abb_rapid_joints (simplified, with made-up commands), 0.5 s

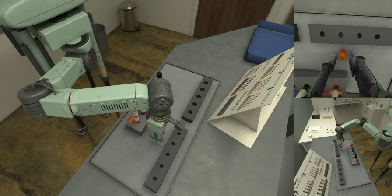R joints 54 109 -85 100 -71 92 32, 723 -15 69, 0 0 -100, 26 -97 0, 34. Torso joints 574. Base. Camera 934 -261 707, -46 42 -78, 73 69 -5
MoveAbsJ [54.1,108.7,-84.7,99.9,-70.7,91.9,32.1], v10, fine, tool0;
g_MoveTo 33.7;
Set_torso [573.9];
Set_base [0.0,0.0,0.0];

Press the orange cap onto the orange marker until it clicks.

MoveAbsJ [54.0,106.8,-87.2,101.6,-73.0,89.4,32.9], v80, fine, tool0;
g_MoveTo 8.7;
Set_base [-0.1,-0.1,0.0];
